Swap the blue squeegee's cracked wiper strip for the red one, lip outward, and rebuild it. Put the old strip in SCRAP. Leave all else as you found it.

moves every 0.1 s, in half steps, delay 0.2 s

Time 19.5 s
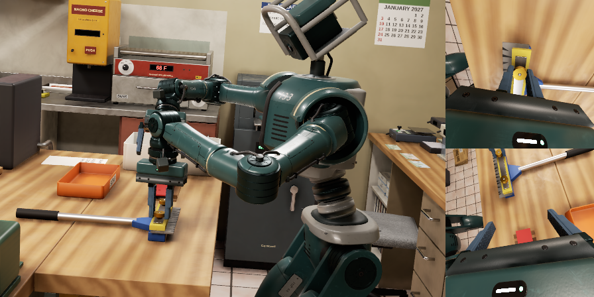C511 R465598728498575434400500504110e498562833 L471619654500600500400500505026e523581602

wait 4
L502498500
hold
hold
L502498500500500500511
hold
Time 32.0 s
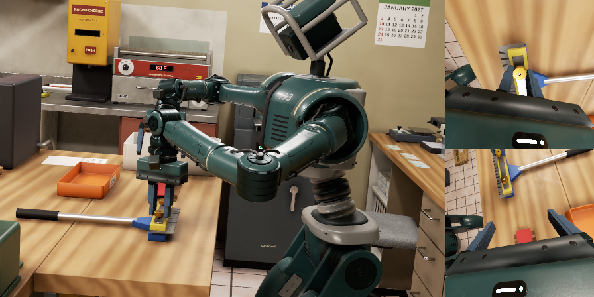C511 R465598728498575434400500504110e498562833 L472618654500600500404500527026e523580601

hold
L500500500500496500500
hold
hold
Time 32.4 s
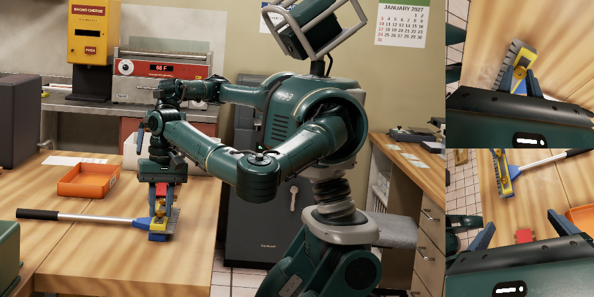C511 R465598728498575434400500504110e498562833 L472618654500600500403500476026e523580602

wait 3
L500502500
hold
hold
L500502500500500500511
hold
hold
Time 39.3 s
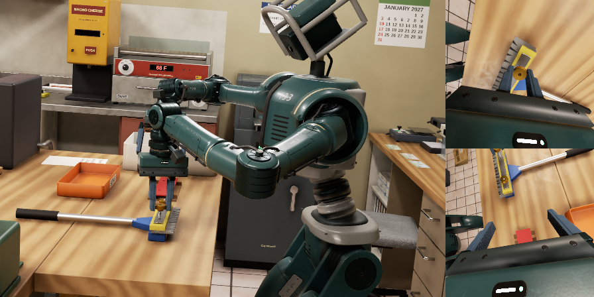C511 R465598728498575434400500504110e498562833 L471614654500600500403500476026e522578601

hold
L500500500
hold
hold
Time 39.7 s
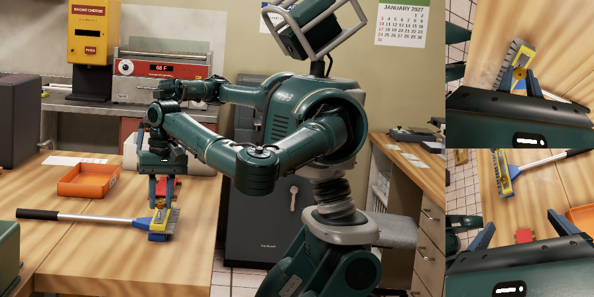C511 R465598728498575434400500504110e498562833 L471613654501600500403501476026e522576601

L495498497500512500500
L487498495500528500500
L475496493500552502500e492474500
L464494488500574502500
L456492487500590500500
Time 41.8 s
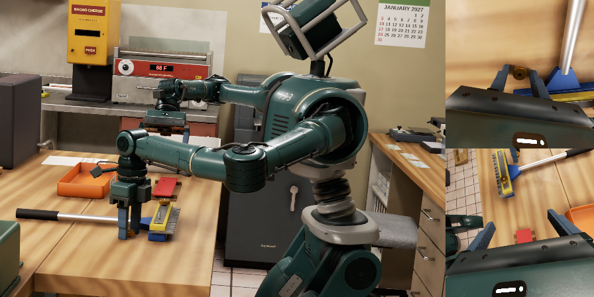C511 R465598728498575434400500504110e498562833 L455630648500600500537501593044e516577606

L500490500500512500500
L500480500500528500500
L500462500500550500500
L500446500500572500500
L502436502500590500500
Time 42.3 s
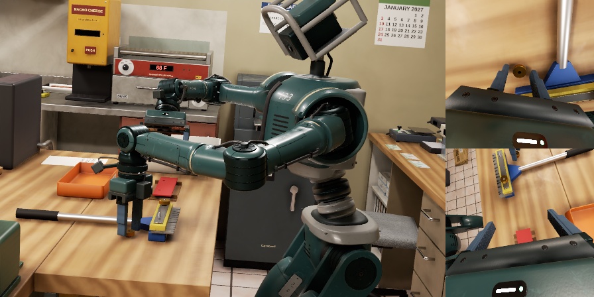C511 R465598728498575434400500504110e498562833 L455627648500600500551501586044e516576606

L505440507500598498500
L508452518500602498500
L515468528500602500500
L517484536500602500500
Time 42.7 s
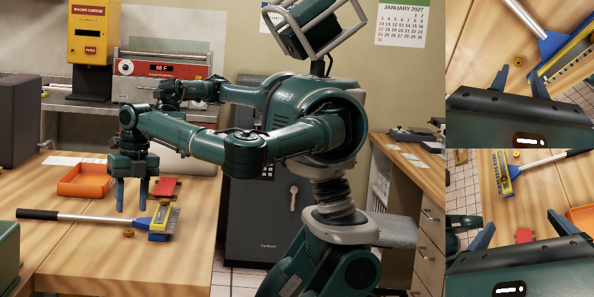C511 R465598728498575434400500504110e498562833 L455614650500600500594500534044e515570605

L520494543500602500500
L523500548500602500500
L523500546500602500500
L523500546500604498500
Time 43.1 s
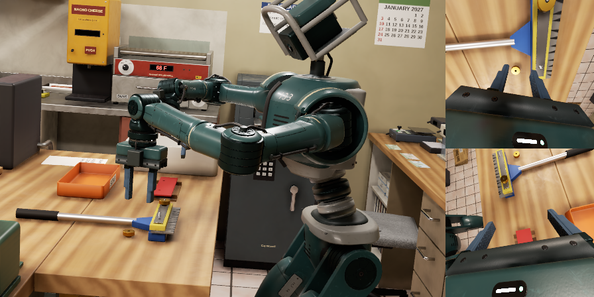C511 R465598728498575434400500504110e498562833 L459610658499600500591501459044e513568607

L523500548500602498500e485494515
L523500548500602500500e485490515
L523500546500602500500
L523500546500604500500
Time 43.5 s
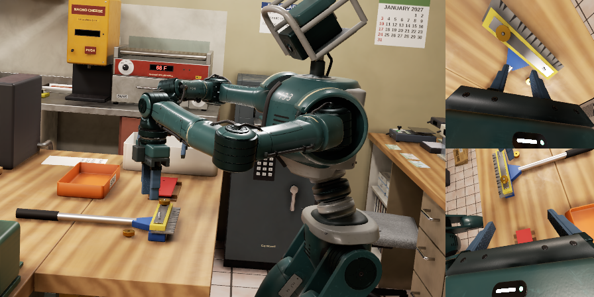C511 R465598728498575434400500504110e498562833 L464610668500600500536500407044e510567610

L521500545500600500500
L520500543500592500500
L518500539500582500500
L513500525500558500500
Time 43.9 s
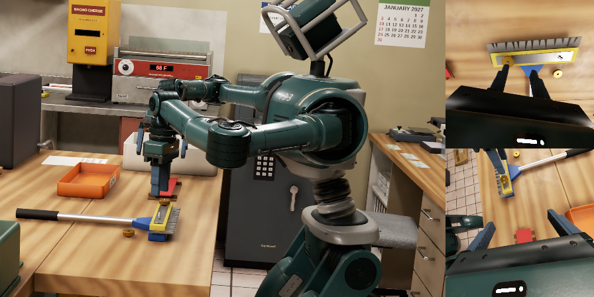C511 R465598728498575434400500504110e498562833 L470611678499600500460500408044e507566614

L507500516500536500500
L503500507500516500500
hold
hold
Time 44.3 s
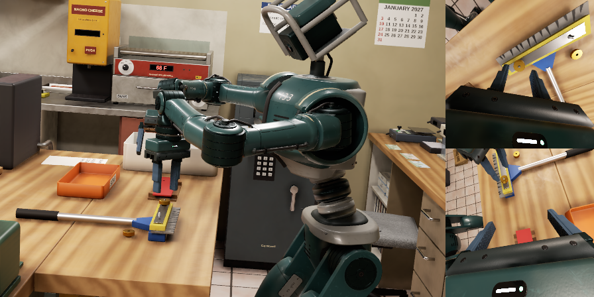C511 R465598728498575434400500504110e498562833 L472610684499600500429499430044e504566617

L500500500500500500500
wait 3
L500508500500500498493
L500518500
L500528500
L500536500
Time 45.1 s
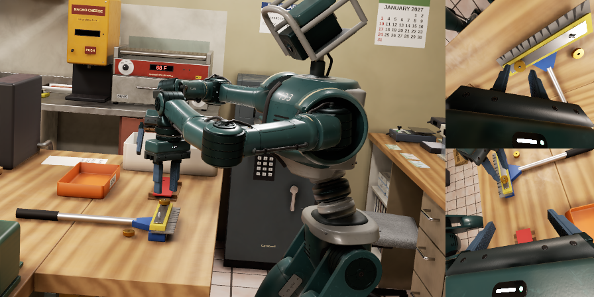C511 R465598728498575434400500504110e498562833 L472612684500600500428500431037e504567617

L500532500
L500522500
L500510500
hold
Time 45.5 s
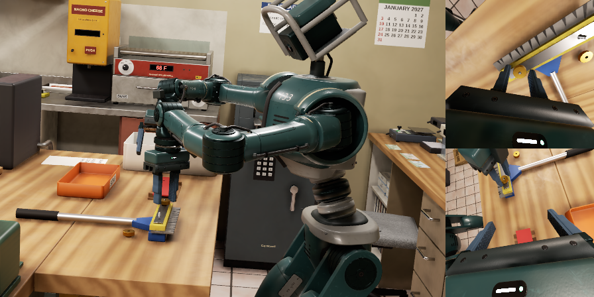C511 R465598728498575434400500504110e498562833 L472618684500600500428500431037e505570617

hold
L500500500500500500482
hold
hold
hold
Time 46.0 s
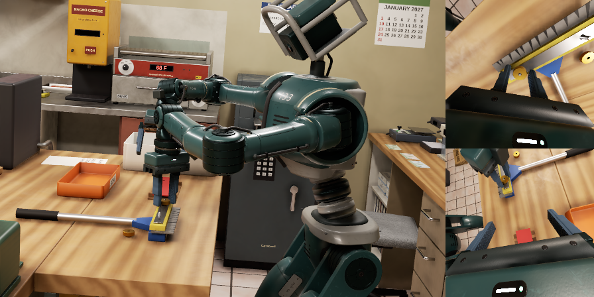C511 R465598728498575434400500504110e498562833 L472619684500600500428500431035e505571617

hold
hold
L500500500500500500490
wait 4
L500500500500462500500
L500500500500428500500
L500500500500446500500
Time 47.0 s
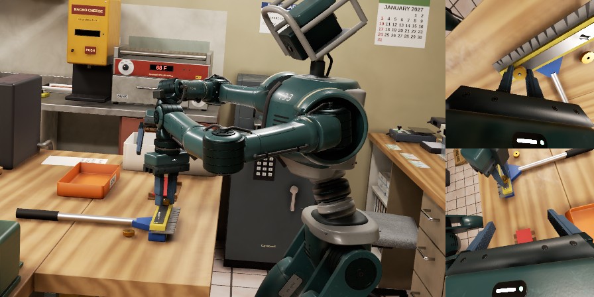C511 R465598728498575434400500504110e498562833 L472619684500600500428500431026e505571617

L500500500500482500500
hold
hold
hold
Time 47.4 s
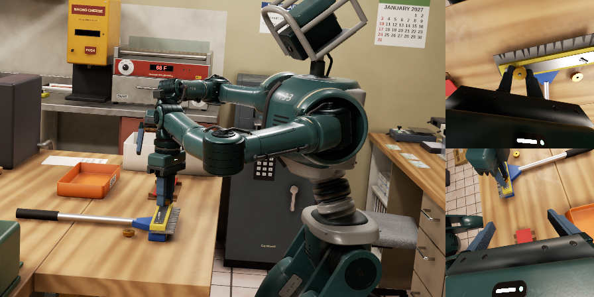C511 R465598728498575434400500504110e498562833 L472619684500600500456500410026e505571617

L500500500500454500500
L500500500500410500500
L500500500500396500500
L500500500498392500500
L500500500498392500500
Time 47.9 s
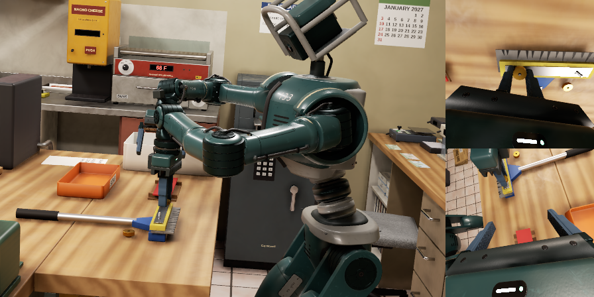C511 R465598728498575434400500504110e498562833 L472619684500600500488500401026e505572617

L500500500498392500500
L500500500498394500500
L500500500498392500500
L498500500498392500500
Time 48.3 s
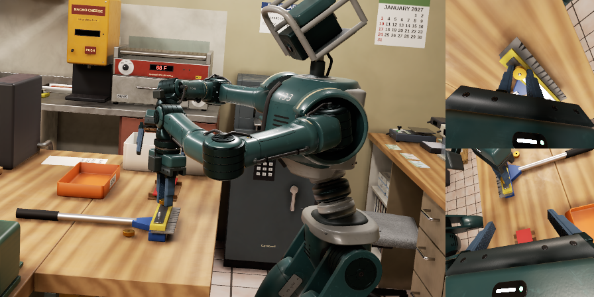C511 R465598728498575434400500504110e498562833 L472619684500600500564500423026e505574617

L498500500498392500500
L500500500500394500500
L500500500500392500500
L500500500500392500500
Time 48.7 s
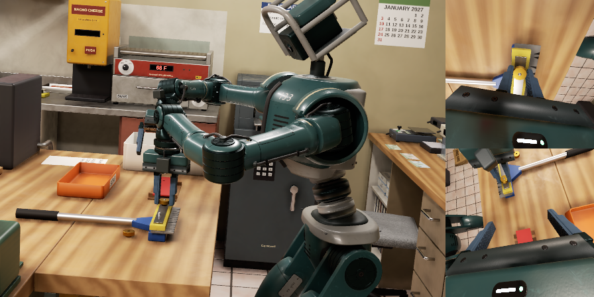C511 R465598728498575434400500504110e498562833 L472619684500600500600500494026e505576618

L500500500500394500500
L500500500500394500500e498492502
L500502500498392500500e496482499
L500502500498392500500
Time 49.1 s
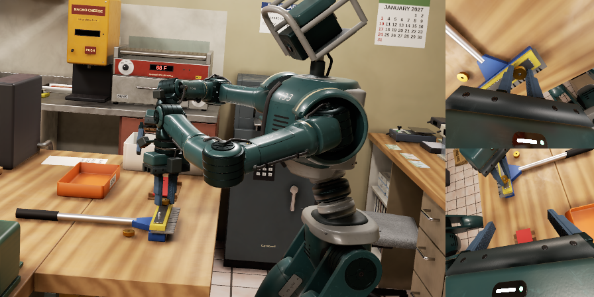C511 R465598728498575434400500504110e498562833 L472619684500600500573500568026e505578618

L500502500500394500500
L500502500500394500500
L500502500498392500500
L500502500498392500500e500502502
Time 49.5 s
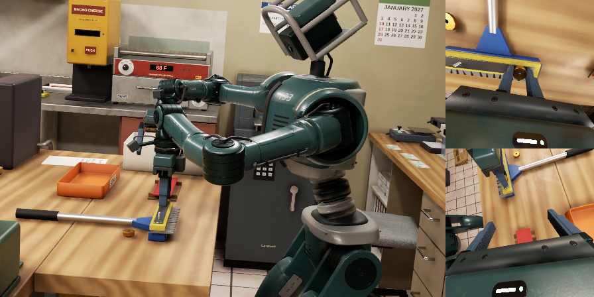C511 R465598728498575434400500504110e498562833 L472619684500600500501500600026e505576618

L500502500498394500500e499484496
L500502500498392500500
L500502500498398500500
L500502500498438500500
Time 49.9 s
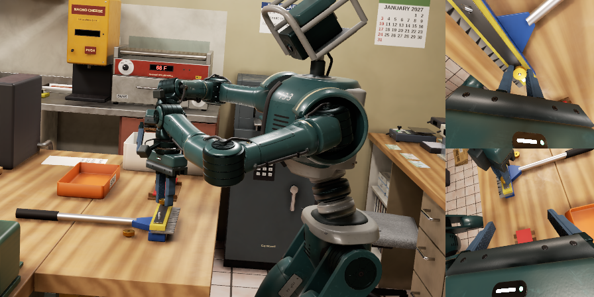C511 R465598728498575434400500504110e498562833 L472619684500600500428500569026e505576618

hold
hold
L500502500500500498500
hold
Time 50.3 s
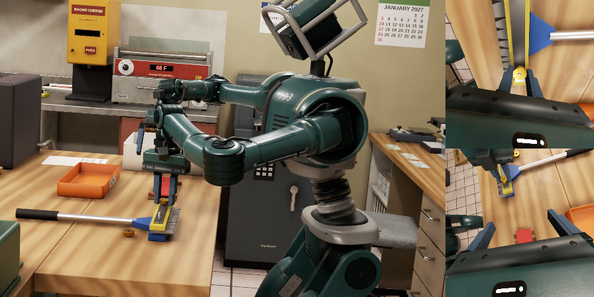C511 R465598728498575434400500504110e498562833 L472619684500600500404500528026e505577618

hold
L500502500500500500511
hold
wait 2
L500500500500508500500
